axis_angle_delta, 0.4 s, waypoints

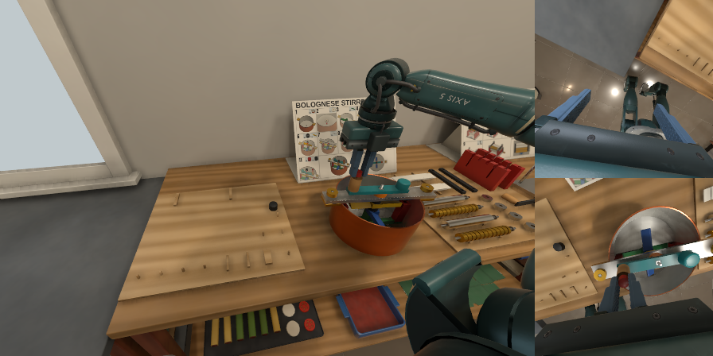R 399 -410 196, -1 0 -100, -34 -94 1, 17. L 291 248 310, 0 0 -100, 0 -100 0, 110. Base. Head -24 36. Camera 109 -36 479, 74 -33 -59, -41 -91 0

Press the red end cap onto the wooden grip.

right position: 0.0 0.1 -0.3; rotation: -0.91 0.42 -0.01 1.5; gripper: 0.8
base: 0.0 0.0 0.0
head: -0.1 0.0
